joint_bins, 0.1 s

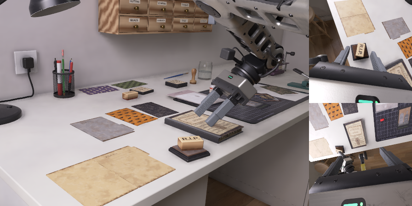R joints 122 26 -110 65 -62 98 -144, 527 -184 323, 0 0 -100, 0 -100 0, 110. L joints 100 -12 -117 83 -97 100 -29, 433 5 102, 36 58 -73, 85 -52 0, 62. Torso joints 340. Camera 29 611 343, 66 -69 -29, -71 -70 5

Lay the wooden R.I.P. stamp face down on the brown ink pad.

128 128 128 128 128 128 128 255 133 128 133 129 132 132 126 144 128
